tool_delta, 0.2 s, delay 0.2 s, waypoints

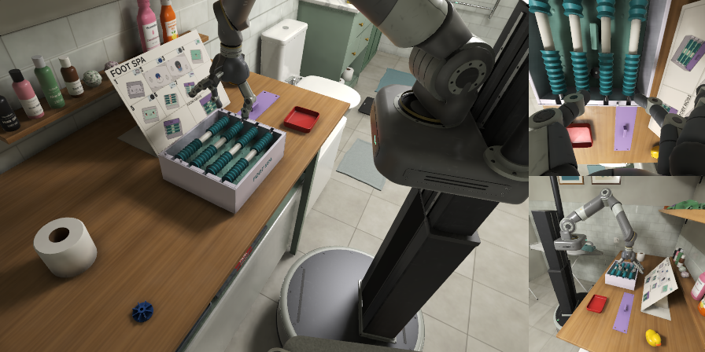R -77 567 902, -4 100 2, -87 -4 49, 75, tips 0 -58 176, 30 125 157, 0 40 178, -30 124 157. Base. Camera 731, 4 69 72, 100 -6 0

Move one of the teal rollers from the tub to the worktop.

R579478499501500498471t500518500i500500500m500488500r500500500 B500500500
